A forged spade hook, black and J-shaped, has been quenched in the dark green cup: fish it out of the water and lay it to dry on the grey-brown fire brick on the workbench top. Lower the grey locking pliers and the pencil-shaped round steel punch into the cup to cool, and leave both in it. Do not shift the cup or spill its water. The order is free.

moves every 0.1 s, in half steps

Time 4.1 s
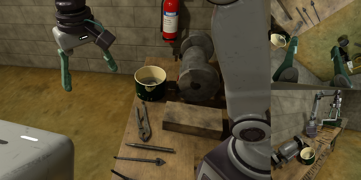C543 R470572341500600500416500446100

hold
R500492500500496500500
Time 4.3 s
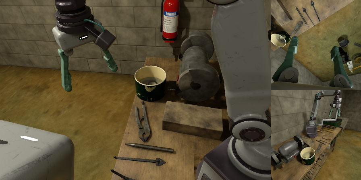C543 R470572341500600500416500446100

R500482500500490500495
R502474507500482500500
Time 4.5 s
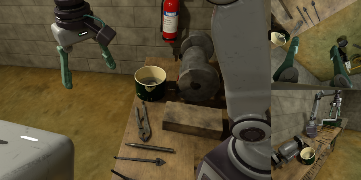C543 R470570341500600500419500442095

R507472517500474497496
R513486530500468497500
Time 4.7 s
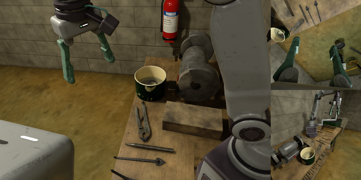C543 R471567344501600500425501433091

R518510546501464499495
R523528558501462499500
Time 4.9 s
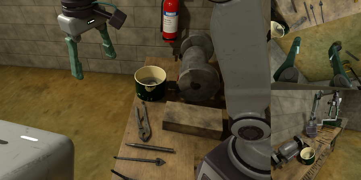C543 R474569349501600501435501424086

R525538565501462499496
R527540566501462499500
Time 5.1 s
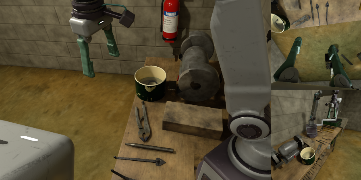C543 R476573356501600501447502415082

R528542568501462499496
R527542569503462497500
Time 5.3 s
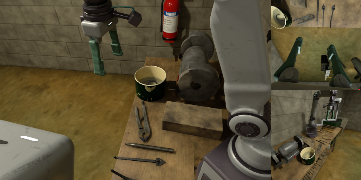C543 R479578364502600501459502409078

R525542568503462497496
R527542566501462499500
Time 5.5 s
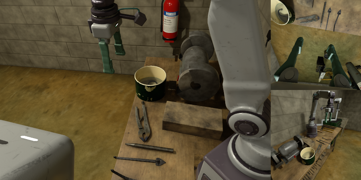C543 R482582371502600502473503404074

R527542566501462499495
R527542566503462500500
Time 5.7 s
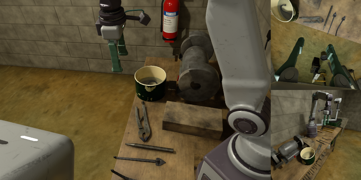C543 R485587378502600503486503401069

R525540568503462500496
R525540568504460498500
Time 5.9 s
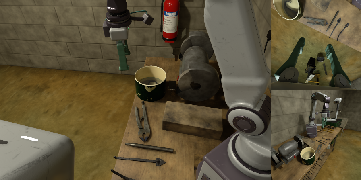C543 R488591385502600504501504400065

R525542568504460498496
R527542566503462500500
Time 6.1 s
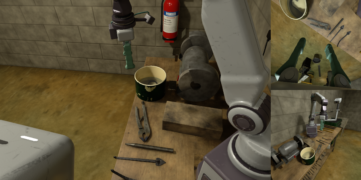C543 R491596393502600505515505401061

R527542566503462500496
R524540567503462500500
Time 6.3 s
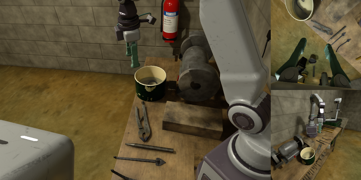C543 R494600400501600506529506405057

R525542568503462500495
R525542568503462500500
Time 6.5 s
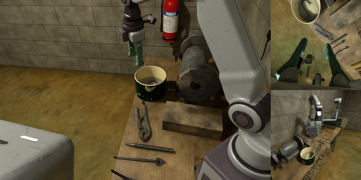C543 R496604405501600507539506408052

R525542568503462500496
R527540566503460500500
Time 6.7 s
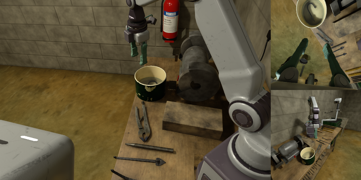C543 R499608413500600507552506415048

R527540566504460501496
R525542565504462501500
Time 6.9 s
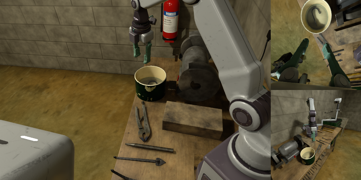C543 R502614422498600509566508426044

R524544564503462500496
R522548557503462500500
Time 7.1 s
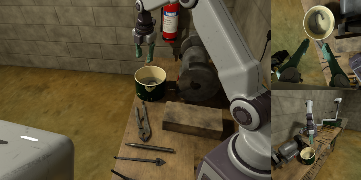C543 R505619428497600509576508436040

R519552548504462501495
R515558540504462501500
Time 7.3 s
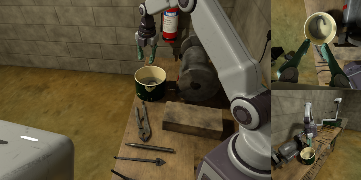C543 R507625433495599509584509447035

R510566531503462500497
R505568518503464500500
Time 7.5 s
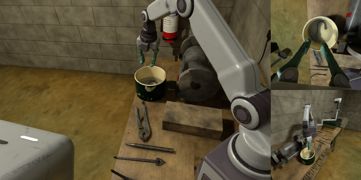C543 R508632436494599509591509460032

R504566511503466503500
R502556504501472501500
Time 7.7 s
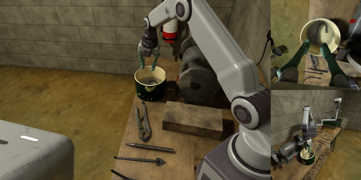C543 R508639437492599509595510471032

R500542500501480501500
R500524500501488501500
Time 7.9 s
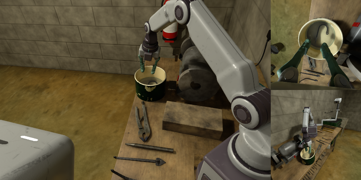C543 R508643437491599509597511477032

R500510500500496500497
R500502500500500500497
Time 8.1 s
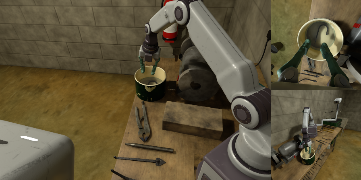C543 R508643437491599509597511478031

hold
hold
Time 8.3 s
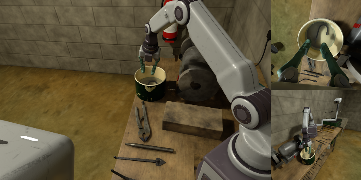C543 R508643437491599509597511478029

hold
R500516500500498500500
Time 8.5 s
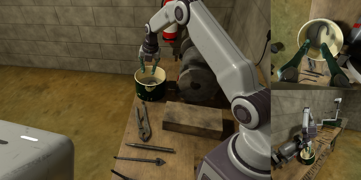C543 R508644437491599509597511478029

R501536501
R503560503500498500500
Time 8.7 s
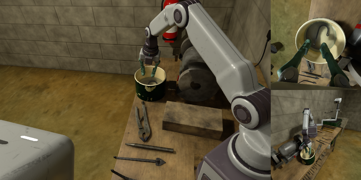C543 R508648437491599509597511479029

R502576504500498500500
R499584507500498500500
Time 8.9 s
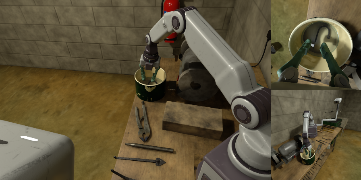C543 R508657438491599509597511480029

R496582507
R495566506
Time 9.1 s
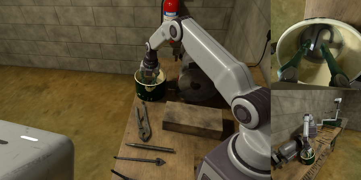C543 R508666438491599508597510480029

R495546503
R497526503
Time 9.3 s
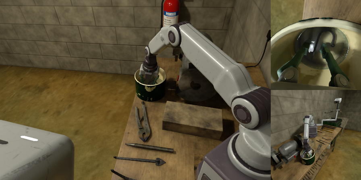C543 R507670439491599508597511480029

R499514501
hold
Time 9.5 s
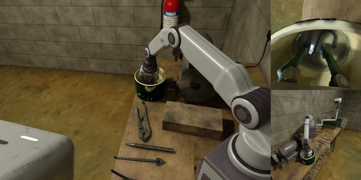C543 R507671439491599509597511480029

R500502500
R500500500500500500471
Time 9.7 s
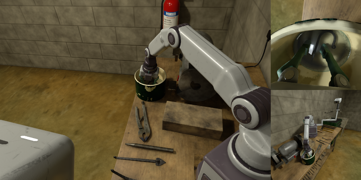C543 R507671439491599509597511480029

hold
hold
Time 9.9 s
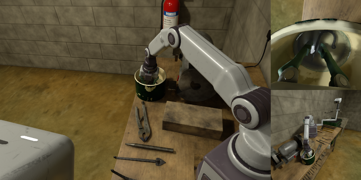C543 R507671439491599509597511480008

hold
hold
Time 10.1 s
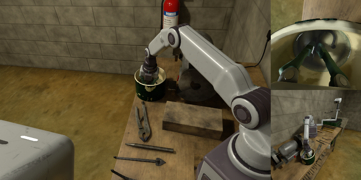C543 R507671439491599509597511480005

hold
hold
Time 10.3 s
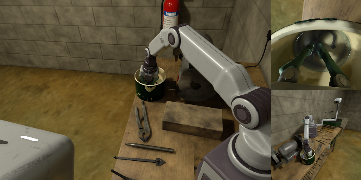C543 R507671439491599509597511480005

hold
R500488497
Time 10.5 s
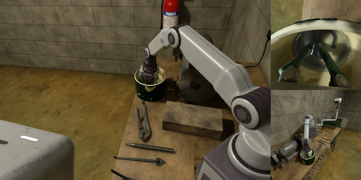C543 R507671439491599509597511480005

R498472496
R500452494
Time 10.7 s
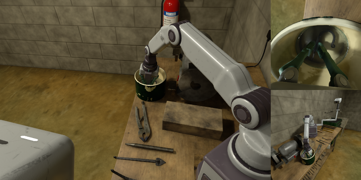C543 R507667438491599509597511480005

R499438492
R499422492
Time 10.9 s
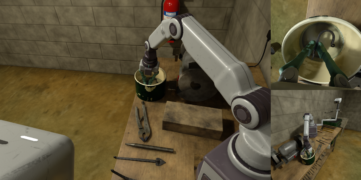C543 R507660437491599509597511480005

R499412492
R500416494
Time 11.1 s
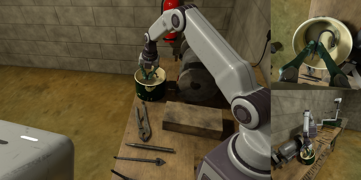C543 R507650437491599509597511480005

R500430497
R499448499
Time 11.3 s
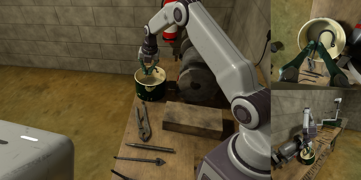C543 R507645437491599509597511480005

R499464499
R500482500
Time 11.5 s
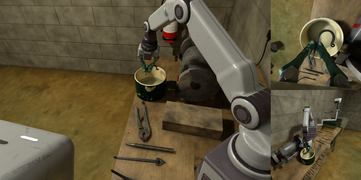C543 R507640436491599509597511480005

hold
hold
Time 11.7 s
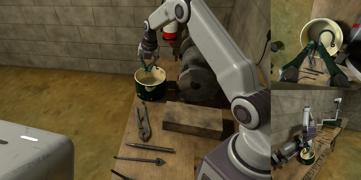C543 R507640436491599509597511480005

hold
R500484500501504499500
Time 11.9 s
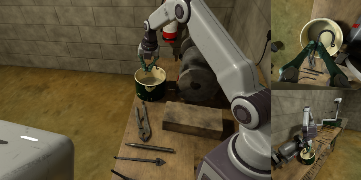C543 R507640436491599509597511480005

R500470494501512499500
R503462479499520499500
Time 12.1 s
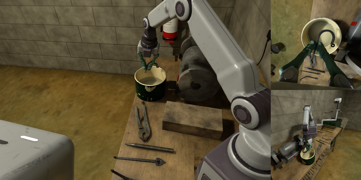C543 R507636435492599510596510475005

R507466458499526499500
R513482431499532499500
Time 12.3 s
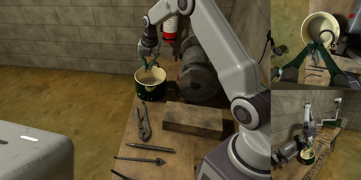C543 R508633430493599510593510465005

R516502407499536499500
R516512397497536497500
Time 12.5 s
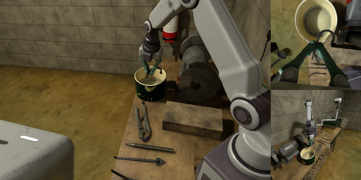C543 R510633420495599511587510452005

R521514395497536497500
R528514399497536497500
